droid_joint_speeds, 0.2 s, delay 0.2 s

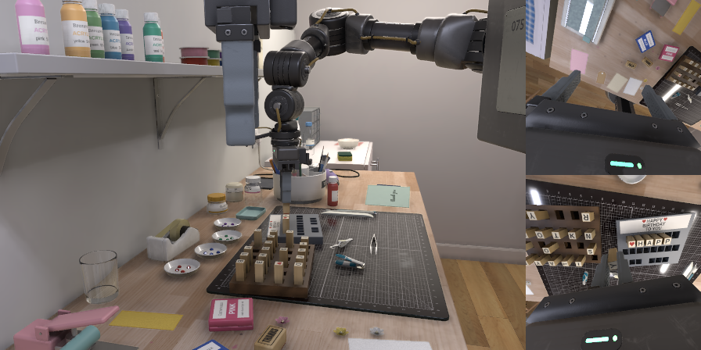R joints 103 37 -120 106 -66 4 -28, 504 -286 842, 0 0 -100, 9 -100 0, 14. L joints 131 28 -128 90 -75 35 144, 559 298 1071, 0 0 -100, 0 -100 0, 110. Torso joints 678. Base. Camera 537 675 1106, 2 -98 -22, -100 -2 -2

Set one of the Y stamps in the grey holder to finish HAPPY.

[-0.01, 0.39, 0.05, -0.13, -0.13, -0.01, 1.39, 0.91, 0.00, 0.00, 0.00, 0.00, 0.00, 0.01, 0.00, 0.00, -0.002, 0.000, 0.000, 0.00]
